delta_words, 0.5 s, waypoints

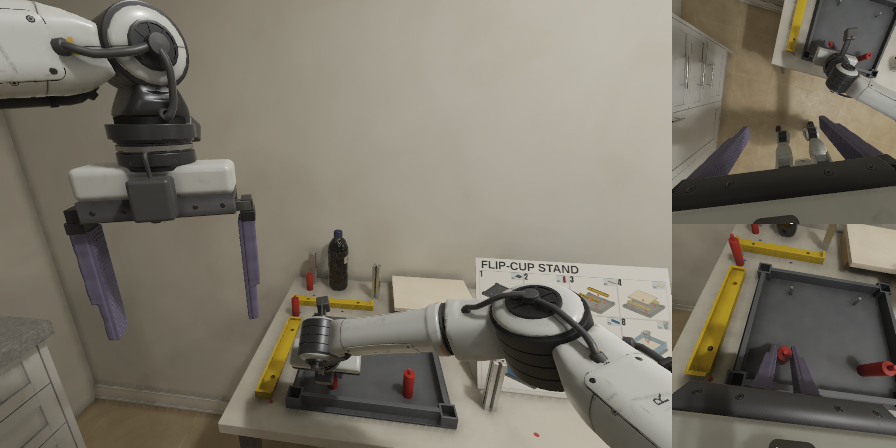R -8 540 537, 7 82 57, 99 0 -13, 23. L -165 203 283, 0 100 0, 97 0 25, 128. Base. Head -15 19. Camera 1386, 0 33 95, 100 0 0

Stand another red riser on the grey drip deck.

R tipaway 0 open 27
